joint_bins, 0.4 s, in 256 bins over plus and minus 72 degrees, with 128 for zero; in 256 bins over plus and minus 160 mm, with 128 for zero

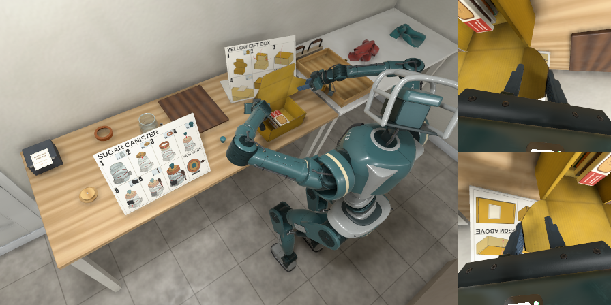R joints 111 51 -117 110 72 -36 38, 558 -156 168, 60 38 -71, -53 85 1, 36. L joints 116 51 -123 114 -114 37 -130, 546 163 170, 63 -33 -71, 47 88 0, 38. Torso joints 344. Base. Camera -166 822 1159, 45 -35 -82, -53 -85 7

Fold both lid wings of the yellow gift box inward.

127 121 132 141 98 102 183 43 124 119 136 138 107 159 175 42 127 128 128 128
